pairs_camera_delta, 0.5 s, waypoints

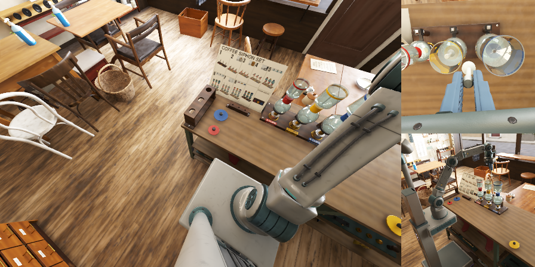R 637 -224 419, 10 30 95, 87 43 -23, 13. Base. Camera 1521, 0 -45 -89

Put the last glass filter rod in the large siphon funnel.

position x=+70 y=+30 z=-9 rotation rx=+0.0 ry=+1.1 rz=+1.5 grip=-13
